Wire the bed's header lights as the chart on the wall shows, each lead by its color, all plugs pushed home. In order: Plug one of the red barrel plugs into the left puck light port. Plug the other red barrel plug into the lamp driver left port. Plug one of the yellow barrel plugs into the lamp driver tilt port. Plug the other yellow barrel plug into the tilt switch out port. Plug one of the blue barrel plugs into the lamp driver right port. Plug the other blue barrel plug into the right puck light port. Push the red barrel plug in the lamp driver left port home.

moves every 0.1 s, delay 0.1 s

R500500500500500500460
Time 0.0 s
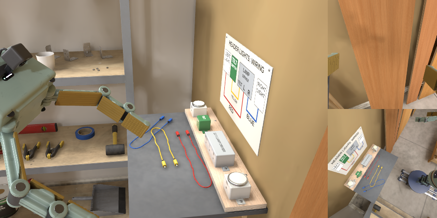C527 R486570337584552481470514406176e367420365

R502505508503499500460
R504512519507498501460
R507519532511496502460
R509524543515495503460
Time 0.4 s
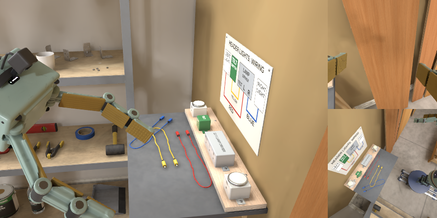C527 R488574344583554488472522407137e370421365

R510527549517494504460
R510527551519494504460
R509526551519494505460
R510525552519494506460
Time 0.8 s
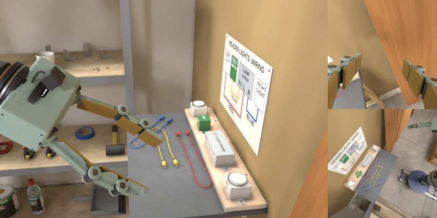C527 R492585365580559507475543413080e382425367

R510526553520495507460
R509525552520496507467
R509524551519496508500
R509525552519496509500
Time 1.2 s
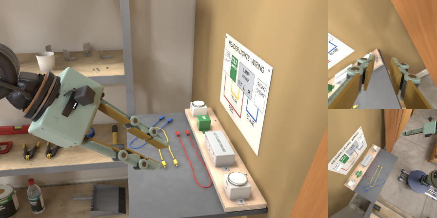C527 R496596387573563525472562426032e394431369

R509524551519496510500
R509524550518496510500
R507520544516497509500
R505516534512498508500
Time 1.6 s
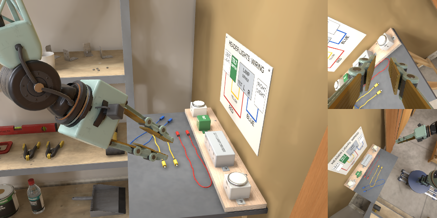C527 R499606407563565542464573442032e408439373

R503509521508498505500
hold
hold
hold
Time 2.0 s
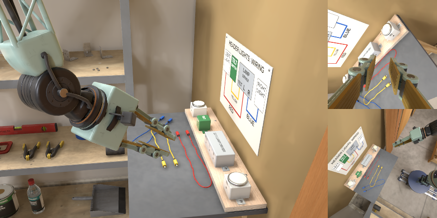C527 R500608413560565547462575446032e411441374

R500501502
R503505513502500501500
R505510526503500502500
R508515538507500505500
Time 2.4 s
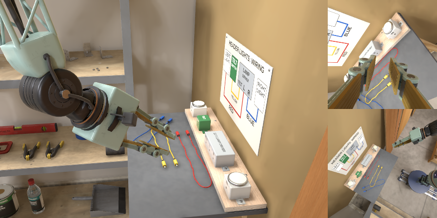C527 R501610418559565549461576448032e414443377

R509517545511499509500
R509518546514499512500
R509518546514499513500
R508517545514500514500
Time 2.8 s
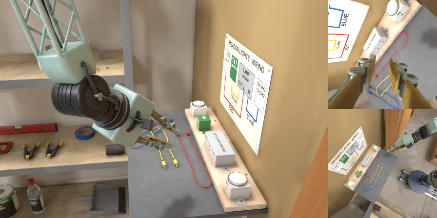C527 R504617437548564560448576460032e425452384

R508517545514500514500
R508517545513499515500
R508517544512499516500
R509517544511499516500
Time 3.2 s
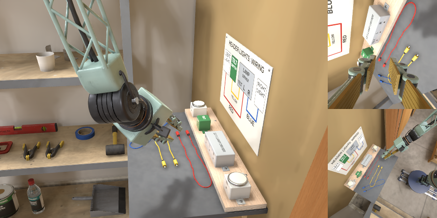C527 R508625456534562571432568473032e435463391

R509517545510500517500
R509517545509500517500
R508516545508500517500
R509517544507500518500
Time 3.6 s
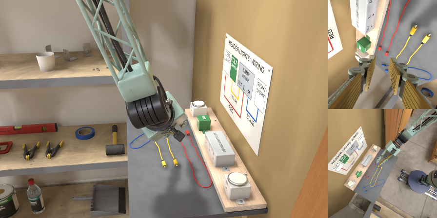C527 R511632475518560578416551480032e445475400

R508517544506500518500
R509517545505500518500
R509517545504500518500
R509518545502501518500
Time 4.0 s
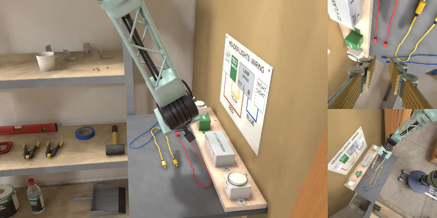C527 R514639494500559581406527481032e453490410

R509519544501501518500
R507523544501501516500
R506528540501501513500
R503528530501502507500
